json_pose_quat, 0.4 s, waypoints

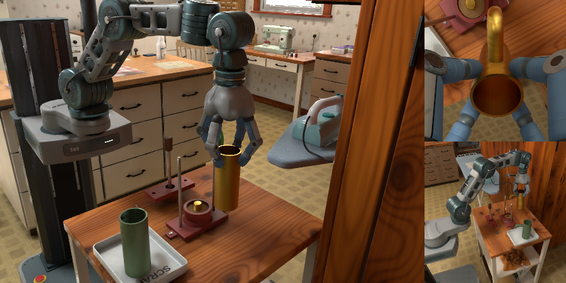R 678 171 238, 0 0 -100, 94 34 0, 50, tips 0 -33 156, 34 0 157, 0 36 157, -34 0 156. Camera 1190 -279 564, -72 57 -40, 62 79 2
{"arm": {"position": [0.678, 0.171, 0.238], "rotation": [0.000, 0.573, 0.819, 0.002], "gripper": 0.050, "thumb": [0.000, -0.033, 0.156], "index": [0.034, 0.000, 0.157], "middle": [0.000, 0.036, 0.157], "ring": [-0.034, 0.000, 0.156]}}

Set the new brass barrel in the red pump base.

{"arm": {"position": [0.617, 0.160, 0.246], "rotation": [0.000, 0.416, 0.909, 0.001], "gripper": 0.035, "thumb": [0.000, -0.006, 0.143], "index": [-0.007, 0.001, 0.133], "middle": [0.000, -0.007, 0.132], "ring": [0.006, 0.001, 0.133]}}
